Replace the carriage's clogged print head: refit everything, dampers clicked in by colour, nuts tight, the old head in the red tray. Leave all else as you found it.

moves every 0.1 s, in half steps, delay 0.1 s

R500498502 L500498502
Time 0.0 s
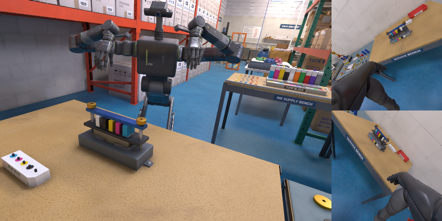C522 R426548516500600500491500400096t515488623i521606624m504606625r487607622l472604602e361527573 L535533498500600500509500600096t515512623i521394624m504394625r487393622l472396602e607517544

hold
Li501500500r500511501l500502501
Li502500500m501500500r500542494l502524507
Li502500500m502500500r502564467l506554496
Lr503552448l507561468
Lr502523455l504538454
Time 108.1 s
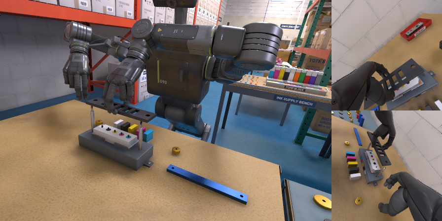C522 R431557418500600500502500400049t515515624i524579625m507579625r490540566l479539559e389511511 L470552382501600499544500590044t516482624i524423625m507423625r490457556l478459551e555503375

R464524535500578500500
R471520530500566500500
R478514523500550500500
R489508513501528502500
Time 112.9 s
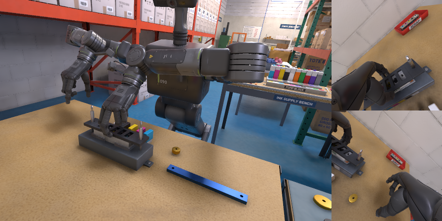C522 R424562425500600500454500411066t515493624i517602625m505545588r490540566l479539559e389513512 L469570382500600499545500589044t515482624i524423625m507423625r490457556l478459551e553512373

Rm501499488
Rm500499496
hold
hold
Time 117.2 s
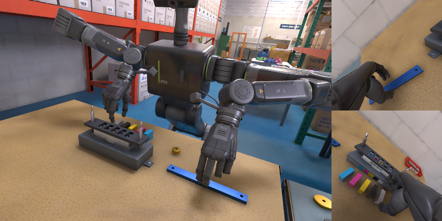C522 R465576412500600500456500410030t515516624i515578625m507543574r490541566l479539560e405499458 L536581351500600500546500589033t515477624i523429625m506429625r490460566l478461560e625527392

R499540503
R499532503t500504500i500497500e503516485
R499520503t500510500i500492500
R499510503t500512500i500488500
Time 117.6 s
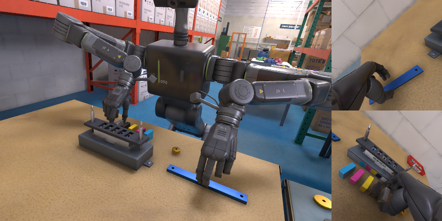C522 R465581412500600500456500410022t515521625i515574626m507543574r490541566l479539560e406503456 L536581351500600500546500589033t515477624i523429625m506429625r490460566l478461560e625527392

Rt500503500i500497500
Rt501507498i501493498m500500498r500500498l500500498
R496498502t501512497i502488497m500500497r500500497
R499490503t501514497i501487497m500500497l501500497
R499468503t501515497i501486497m500500497r500500497
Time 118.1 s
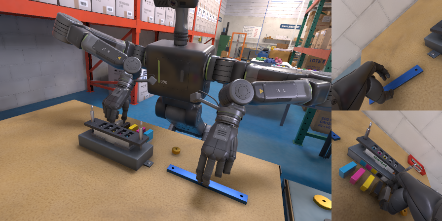C522 R465582412500600500456500410021t515522624i516572625m507543572r490540564l479539558e405503456 L536581351500600500546500589033t515477624i523429625m506429625r490460566l478461560e625527391

R501442502m500500497r500500497l501500497
R506414494m500500497
R513402482500502500500m500500497r500500497l500500498e516440521
R504418457m500500497l500500498e517454511
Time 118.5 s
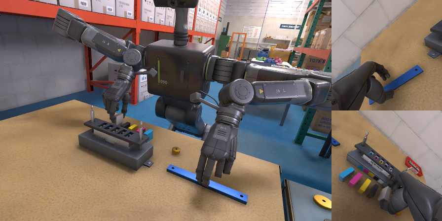C522 R466569411500600500456500410020t515523624i515572625m507544569r490540561l479539555e406495460 L536581351500600500546500589033t515477624i523429625m506429625r490460566l478461560e625527392

R489444433500502500500e512478501
R470476419m500500497r500501497l500501498e501506493
R459492415e501514488
R459500429
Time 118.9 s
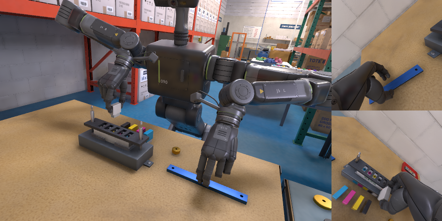C522 R463560397500600500455500411020t515523624i515572625m507544565r490541558l479540553e408494459 L536582351500600500546500589033t515477624i523429625m506429625r490460566l478461560e625527391

R469500446m500501498r499501499l500501499
R483500473
hold
Rt500514497r500502499l500501499
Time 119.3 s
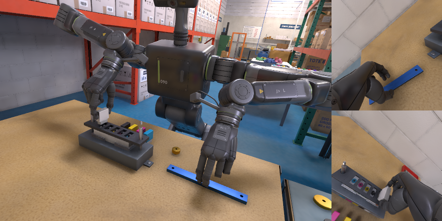C522 R458560387500600500455500411021t515523624i515572625m507545563r490542556l478541552e408496458 L536581351500600500546500589033t515477624i523429625m506429625r490460566l478461560e625527392

hold
hold
R497502504499500498500
R497506504500500496500
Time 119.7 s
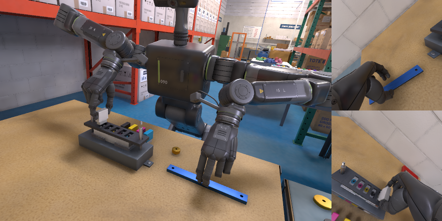C522 R458561388500600500455500411021t514523624i515572625m507545563r490543556l478542551e407496458 L536581351500600500546500589033t515477624i523429625m506429625r490460566l478461560e625527392

hold
R499502503
hold
hold
R500504504
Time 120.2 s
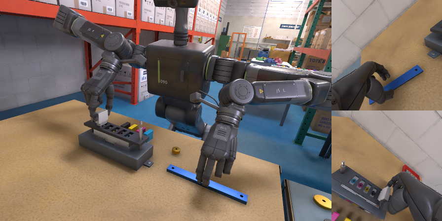C522 R458562388502600500455501411021t514523624i515572625m507545563r490543556l478542551e407497458 L536581351500600500546500589033t515477624i523429625m506429625r490460566l478461560e625527392

R500510504
R500514504
R499514503
hold
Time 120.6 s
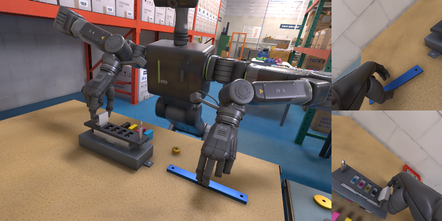C522 R458564388502600500455501411021t514523624i515572625m507545563r490543556l478542551e407498458 L536581351500600500546500589033t515477624i523429625m506429625r490460566l478461560e625527392

R499504503
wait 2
R499502503t501511498i501490498
R499500503t500504500i500496500
Rt500499500i500501500
R499496503t500499500i500501500
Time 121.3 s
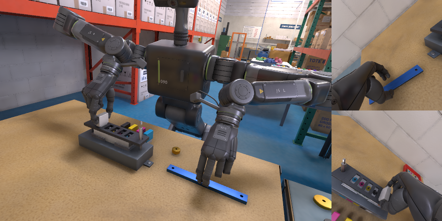C522 R458564388502600500455501411022t514521625i514573625m507545563r490543556l478542551e407498457 L536581351500600500546500589033t515477624i523429625m506429625r490460566l478461560e625527392

R500476504t500498500i500502500
R502452508t500498500i500502500
R516444525t500494500i500504500m500500502r500499501l500499501e507466517
R534456550t501495500m500499506r500499502e512464514
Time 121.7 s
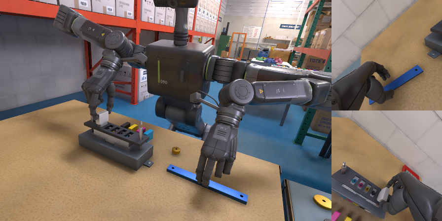C522 R459558389502600500455501411027t514519625i514576625m507545563r490543556l478542551e407495459 L536581351500600500546500589033t515477624i523429625m506429625r490460566l478461560e625527392

R550488571499500503500r500498506l501498505e515470503
R556522579m500500506r500499504l501499503e517486486
R548560567m500500506r500498507l501499506e520504469
R536584549r500499505
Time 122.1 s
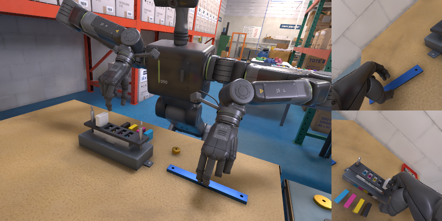C522 R469561403500600499455499411031t515515625i514578625m507544571r490541561l479540555e410491458 L536581351500600500546500589033t515477624i523429625m506429625r490460566l478461560e625527392

R522580532l500499504
R514560522r500500502
R508530514
Rm500500501
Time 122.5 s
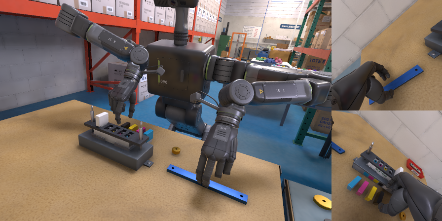C522 R472573408501600500454500411031t515515625i514578625m507544574r490540566l478539559e412497451 L536581351500600500546500589033t515477624i523429625m506429625r490460566l478461560e625527391

R500500504
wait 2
R498498501
hold
R498498501
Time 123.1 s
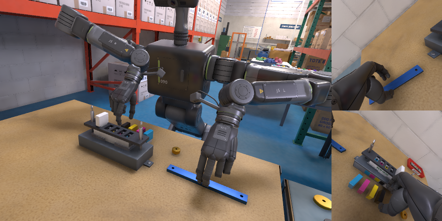C522 R472574408501600500455500411031t515515625i514578625m507544574r490540566l478539559e412497451 L536581351500600500546500589033t515477624i523429625m506429625r490460566l478461560e625527392

R498498501
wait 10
R500516504501500502500
R500532504
R500538504
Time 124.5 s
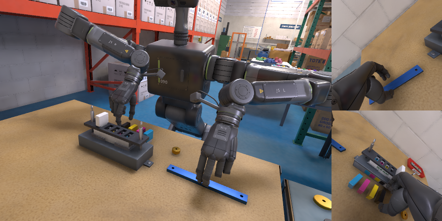C522 R472578408500600500455500411031t515515625i514578625m507544574r490540566l478539559e413499449 L536581351500600500546500589033t515477624i523429625m506429625r490460566l478461560e625527392

R499532503t500503500i501497500
R499520503t500509500i501492500e501510490
R499512503t500512500i500488500e503502494
Rt500502500i500498500
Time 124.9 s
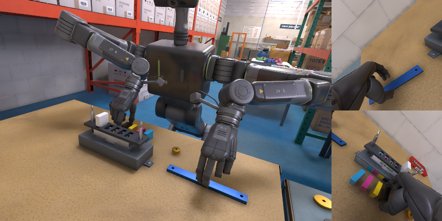C522 R472582408500600500455500411022t515521625i515573625m507544574r490540566l478539559e413502447 L536581351500600500546500589033t515477624i523429625m506429625r490460566l478461560e625527391

Rt501505499i501495499m500500498r500500499l501500499
R499496503t501511497i502490497m500500497r500500497l501500497
R499488503t501514497i501487497m500500497
R499468503m500500497r500500497
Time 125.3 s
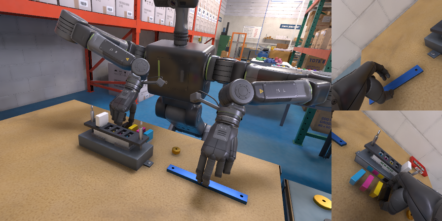C522 R472581408500600500454500411021t515522624i515572625m507544571r490540563l479539557e413501448 L536581351500600500546500589033t515477624i523429625m506429625r490460566l478461560e625527392

R500446500t501514497i501486497m500500497r500500497l501501498
R503418494m500500497l501501498
R504404482m500500497r500500497l500501498e507448530
R494416460e503460526
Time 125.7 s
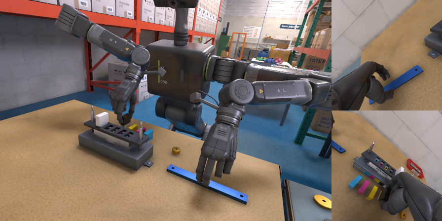C522 R473565405500600500454500411021t515522624i515572625m507544568r490540560l479540554e413493452 L536581351500600500546500589033t515477624i523429625m506429625r490460566l478461560e625527392

R480442438m500500497r500501497l500500498e499484514
R465474423e493504504
R456492419m500500497r500501498l500501498
R460500431
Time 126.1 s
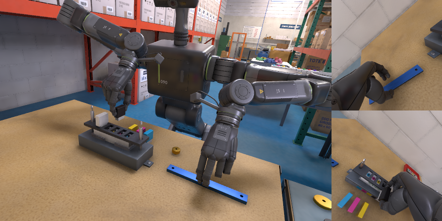C522 R467560390500600501455501411021t515522624i514572625m507544565r490541558l479541552e413492454 L536581351500600500546500589033t515477624i523429625m506429625r490460566l478461560e625527391

R471500450t500514497m500501498r499501498
R484498475
R493498492
Rr500502499l500501499
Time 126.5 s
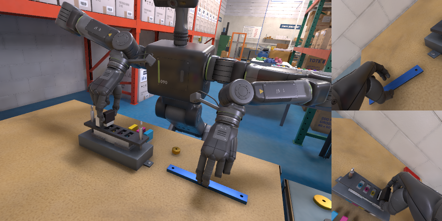C522 R464560385500600500455500411021t514522624i514572625m507545563r490542556l478541552e412495453 L536581351500600500546500589033t515477624i523429625m506429625r490460566l478461560e625527392

hold
hold
R499502503498500496500
R499506503497500495500
R499506503
